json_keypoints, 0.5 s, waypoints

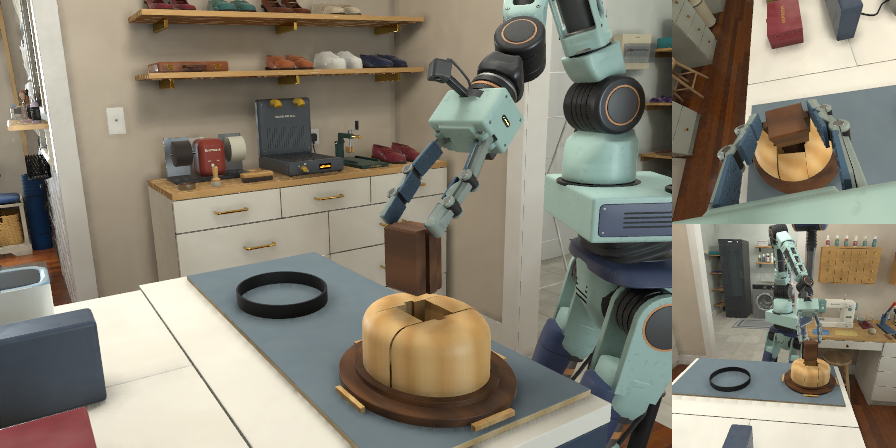R 416 436 1104, 55 47 -69, 64 -77 -2, 67. Camera 474 1128 1259, 6 -97 -23, -100 -5 -4
{"arm": {"points": [351.0, 379.8, 1186.9, 388.5, 469.8, 1104.5, 444.5, 402.9, 1103.1]}}

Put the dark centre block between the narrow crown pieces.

{"arm": {"points": [326.4, 397.6, 1171.3, 377.3, 478.4, 1089.0, 419.0, 413.2, 1087.3]}}
